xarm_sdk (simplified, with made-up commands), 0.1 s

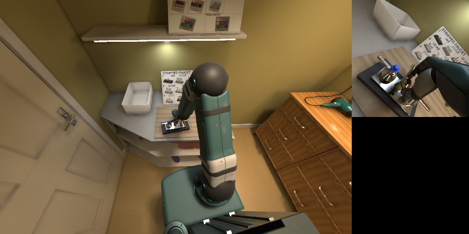R 535 48 107, 1 -1 -100, 100 9 1, 18, tips 15 24 124, 15 70 125, 6 43 72. Base. Head -12 52. Camera 14 157 821, 61 -13 -78, -21 -98 0
arm.set_servo_cartesian([535.1, 48.3, 107.0, 179.5, 0.7, 95.0])
arm.set_gripper_position(159)
arm.move_thumb(14.7, 23.6, 123.9)
arm.move_index(15.2, 69.7, 125.3)
arm.move_middle(6.5, 43.5, 71.7)
base.move(0.0, 0.0, 0.0)
head.move(-12.1, 51.6)

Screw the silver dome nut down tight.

arm.set_servo_cartesian([533.8, 50.3, 106.7, 179.1, 18.1, 118.1])
arm.set_gripper_position(161)
arm.move_thumb(14.7, 23.6, 123.8)
arm.move_index(15.1, 68.8, 125.3)
arm.move_middle(6.5, 43.5, 73.3)
